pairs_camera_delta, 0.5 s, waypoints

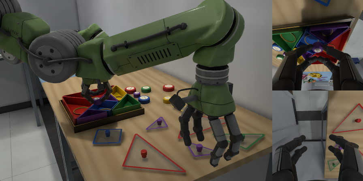R 150 120 522, 5 93 36, -45 -30 84, 64, tips 18 -40 147, 18 40 147, -18 40 147, -18 -40 147. L -148 21 919, -8 70 71, -95 17 -27, 23, tips 18 19 147, 18 -19 146, -18 -7 143, -18 8 143. Base. Camera 444, -5 -93 -36

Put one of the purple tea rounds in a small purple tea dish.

R: position x=+0 y=+0 z=+0 rotation rx=+0.0 ry=+0.0 rz=-0.1 grip=+1 thumb thumb_x=+0 thumb_y=+0 thumb_z=+0 index index_x=+0 index_y=+0 index_z=+0 middle middle_x=+0 middle_y=+0 middle_z=+0 ring ring_x=+0 ring_y=+0 ring_z=+0 | L: position x=-25 y=+24 z=-16 rotation rx=+0.2 ry=-3.5 rz=-0.6 grip=-15 thumb thumb_x=+0 thumb_y=-6 thumb_z=-2 index index_x=+0 index_y=+8 index_z=-2 middle middle_x=+0 middle_y=-2 middle_z=+1 ring ring_x=+0 ring_y=+2 ring_z=+1 | base forward=+0 left=+0 turn_left=+0.0
